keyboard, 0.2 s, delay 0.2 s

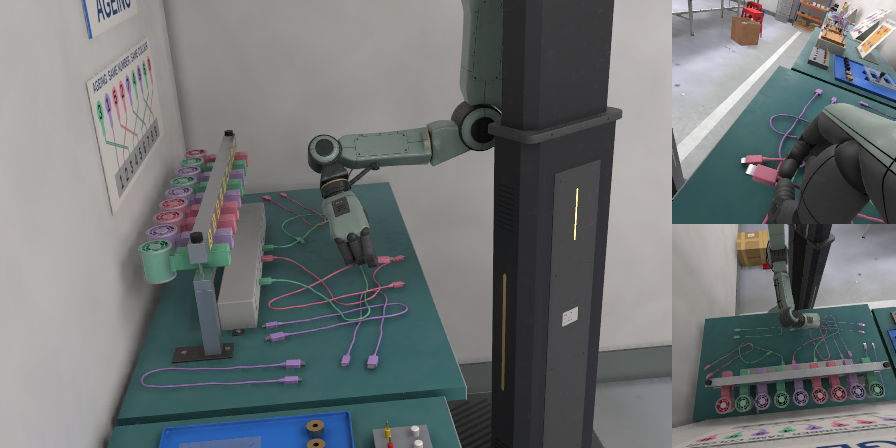R 31 673 1409, 31 95 0, 0 0 -100, 0, tips 22 45 128, 25 64 130, 8 53 79, -13 51 70. Base. Camera 713, -3 38 93, 100 7 0

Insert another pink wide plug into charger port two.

> a26 f2 s10 e15 middle 0 -1 1
